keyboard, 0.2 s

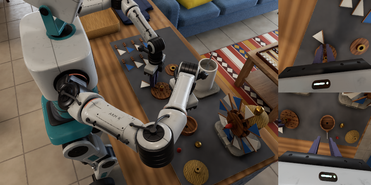R 156 790 490, 0 100 0, 38 0 -92, 38. L 70 901 751, 0 100 1, 51 0 86, 14. Base. Camera 1770, -1 79 61, 100 1 0

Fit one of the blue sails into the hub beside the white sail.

L> a1 r11 w25 q14 z12
